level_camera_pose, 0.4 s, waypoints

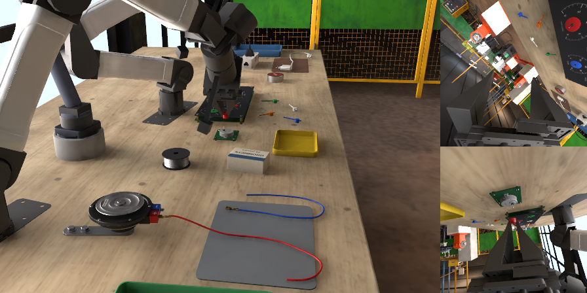R 8 312 947, 12 69 72, -99 0 16, 11. L 36 202 1117, 90 43 -1, -28 61 74, 75. Camera 369, 0 38 92, 100 1 0
R502578487512569572401500516011 L509550529590543499472561574075

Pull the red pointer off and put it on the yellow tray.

R513573480513569571401502516001
